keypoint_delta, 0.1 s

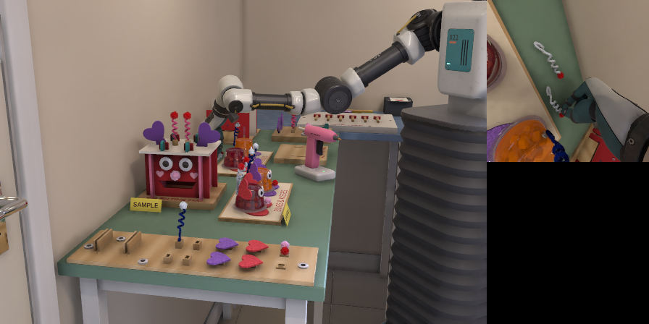R -85 416 1648, 25 86 45, -95 31 -7, 0, tips 14 42 125, 17 52 126, 6 43 71, -9 40 63, -21 40 57. Base. Camera 434, 0 27 96, 100 0 0

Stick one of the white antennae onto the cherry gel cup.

R499501511495501502495501500t502506498i501495498m500500498r499501498l500500499 B500500500
